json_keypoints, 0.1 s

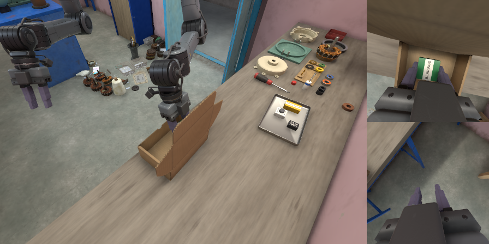R 501 -191 950, 46 9 -88, 20 -98 0, 36. L 521 300 903, 16 25 -95, 83 -56 -1, 50. Base. Camera 917 328 1409, -64 -3 -77, -8 100 2
{"right": {"points": [445.3, -202.3, 1055.7, 495.3, -163.3, 950.0, 506.4, -218.6, 949.9]}, "left": {"points": [501.8, 270.5, 1017.9, 550.1, 281.0, 903.1, 492.2, 319.9, 903.5]}, "base": [0.0, 0.0, 0.000]}

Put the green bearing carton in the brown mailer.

{"right": {"points": [445.5, -202.2, 1055.6, 495.4, -163.0, 950.0, 506.5, -218.3, 949.8]}, "left": {"points": [549.1, 244.4, 1010.0, 596.8, 255.0, 895.3, 541.4, 292.5, 895.3]}, "base": [0.0, 0.1, 0.000]}
